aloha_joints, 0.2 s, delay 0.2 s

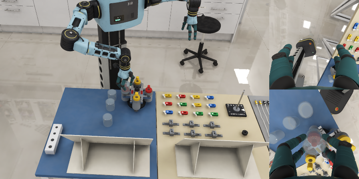R joints 84 43 -105 108 80 -73 -47, 430 -145 150, 0 1 -100, -41 91 1, 38, tips 19 -27 130, 19 28 131, -19 27 131, -19 -27 131. L joints 126 107 -114 134 -90 105 13, 304 390 305, 0 0 -100, 96 -26 0, 112, tips 19 66 131, 19 -66 131, -19 -66 131, -19 66 131. Torso joints 802. Base. Camera 1500 -667 1226, -64 35 -68, 46 89 2
[2.195, 1.875, -1.982, 2.337, -1.566, 1.832, 0.233, 1.00, 0.019, 0.066, 0.131, 0.019, -0.066, 0.131, -0.019, -0.066, 0.131, -0.019, 0.066, 0.131, 1.467, 0.755, -1.825, 1.885, 1.392, -1.276, -0.825, 0.34, 0.019, -0.027, 0.130, 0.019, 0.028, 0.131, -0.019, 0.027, 0.131, -0.019, -0.027, 0.131, 0.802, 0.000, 0.000, 0.000]

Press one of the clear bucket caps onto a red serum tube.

[2.195, 1.880, -1.981, 2.341, -1.567, 1.832, 0.232, 1.00, 0.019, 0.066, 0.131, 0.019, -0.066, 0.131, -0.019, -0.066, 0.131, -0.019, 0.066, 0.131, 1.473, 0.759, -1.821, 1.894, 1.396, -1.282, -0.821, 0.21, 0.018, -0.005, 0.123, 0.019, -0.006, 0.117, -0.019, -0.007, 0.117, -0.019, 0.007, 0.116, 0.803, 0.000, 0.000, 0.000]
